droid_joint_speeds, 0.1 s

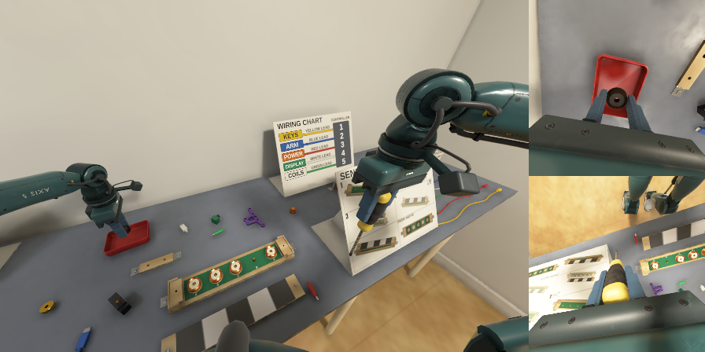R joints 127 66 -105 127 -66 96 -132, 330 -252 266, 1 1 -100, -23 97 1, 29. L joints 92 49 -111 67 -81 73 -52, 549 389 55, -1 1 -100, -93 -36 0, 35. Torso joints 422. Base. Head -8 34. Camera 117 -12 518, 82 -11 -56, -14 -99 0

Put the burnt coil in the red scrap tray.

[0.00, 0.00, 0.00, 0.00, 0.00, 0.00, 0.00, 1.00, -0.22, -0.08, 0.00, -0.13, -0.02, -0.18, -0.04, 0.77, 0.000, 0.000, 0.000, 0.00, 0.00, 0.00]
